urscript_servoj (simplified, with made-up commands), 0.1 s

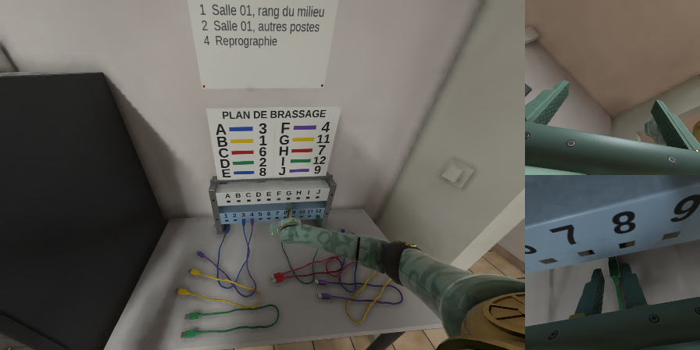R joints 38 41 -56 84 27 -66 90, 575 -334 857, 66 -22 -72, -33 -94 -1, 24. L joints -19 14 25 133 -143 -79 -82, 219 349 1301, 0 -14 99, -90 -44 -6, 110. Torso joints 407. Base. Head -25 32. Camera 125 -38 1466, 77 -36 -53, -42 -91 0
right: servoj([0.6559, 0.7127, -0.9824, 1.4693, 0.4736, -1.1575, 1.5715])
right: rq_move(200)
left: servoj([-0.3396, 0.2380, 0.4286, 2.3274, -2.4917, -1.3846, -1.4282])
left: rq_move(0)
set_torso([0.407])
set_base([0.000, 0.000, 0.0000])
set_head([-0.4367, 0.5576])

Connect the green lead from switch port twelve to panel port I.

right: servoj([0.6657, 0.6893, -0.9780, 1.4296, 0.4898, -1.1664, 1.5725])
set_base([0.000, 0.000, 0.0002])
